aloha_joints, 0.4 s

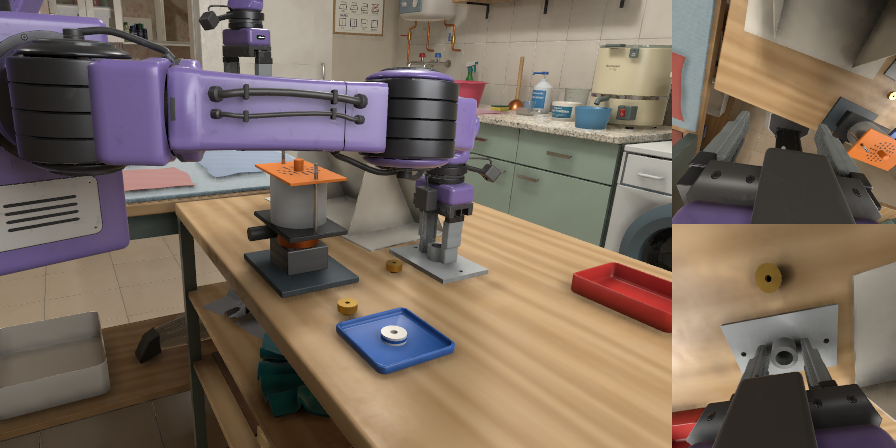R joints 89 37 83 70 -58 -99 -103, 615 -241 24, 0 0 -100, 24 97 0, 47. L joints 155 19 34 94 -3 -89 62, 490 145 259, 0 0 -100, 0 -100 0, 94. Torso joints 671. Base. Camera -65 -711 328, 65 70 -31, 74 -68 2
[2.700, 0.325, 0.597, 1.649, -0.059, -1.562, 1.074, 1.00, 1.545, 0.643, 1.451, 1.216, -1.016, -1.723, -1.797, 0.50, 0.671, 0.000, 0.000, 0.000]

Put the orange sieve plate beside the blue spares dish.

[2.701, 0.326, 0.597, 1.651, -0.060, -1.560, 1.073, 1.00, 1.686, 0.668, 1.453, 1.277, -0.871, -1.881, -1.694, 0.50, 0.671, 0.000, 0.000, 0.000]
